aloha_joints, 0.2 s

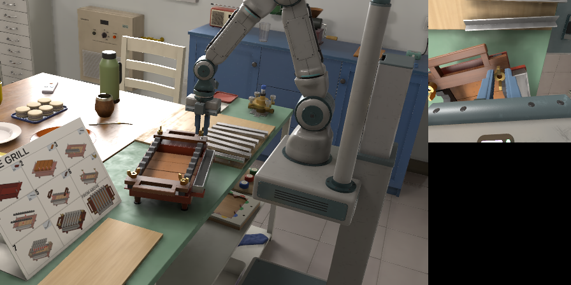R joints -4 15 7 131 -3 34 -82, 416 66 144, 0 0 -100, -100 -10 0, 18. Torso joints 501. Base. Camera -164 1429 802, 33 -84 -43, -92 -39 7
[-0.078, 0.270, 0.118, 2.285, -0.061, 0.593, -1.428, 0.16, 0.501, 0.000, 0.000, 0.000]

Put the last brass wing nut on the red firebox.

[-0.080, 0.290, 0.115, 2.294, -0.066, 0.565, -1.424, 0.00, 0.501, 0.000, 0.000, 0.000]
